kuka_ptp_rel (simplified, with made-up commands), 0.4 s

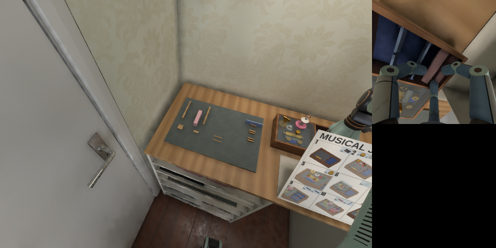R joints 18 52 66 -1 64 163, 553 -198 52, -15 -1 -99, -99 0 15, 32, tips 0 -24 132, 21 12 133, -21 12 133. Torso joints 279. Base. Camera 40 236 699, 54 20 -82, 36 -93 0

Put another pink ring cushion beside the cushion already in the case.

PTP_REL {A1 1.93, A2 -6.05, A3 11.23, A4 3.82, A5 -13.34, A6 -3.61}
GRIP(19.0)
SET_thumb({thumb_x 0.0, thumb_y 6.3, thumb_z 0.0})
SET_index({index_x -5.7, index_y -3.2, index_z -0.4})
SET_middle({middle_x 5.7, middle_y -4.2, middle_z -0.4})
